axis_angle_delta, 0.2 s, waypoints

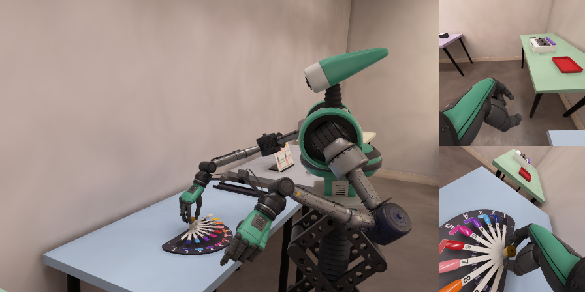R 533 56 72, -1 -1 -100, 41 91 -1, 27, tips 15 25 125, 24 67 126, 7 67 126, -10 41 65, -21 39 60. L 261 583 220, 54 1 -84, 5 -100 2, 21, tips 15 -22 124, 15 -72 125, 7 -44 74, -9 -40 66, -21 -39 60. Base. Camera 65 1428 677, 25 -95 -20, -96 -27 4

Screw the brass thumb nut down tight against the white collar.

right position: 0.1 0.0 0.2; rotation: 0.02 0.00 1.00 20.0; gripper: 1.9; thumb: 0.0 0.6 0.0; index: -0.1 -0.2 0.0; middle: 0.0 -0.6 0.0; ring: 0.0 0.0 0.0; little: 0.0 0.0 0.0
left position: 0.0 0.0 0.0; gripper: 2.2; thumb: 0.0 0.0 0.0; middle: 0.0 0.0 0.0; ring: 0.0 0.0 0.0; little: 0.0 0.0 0.0
base: 0.0 0.0 0.0
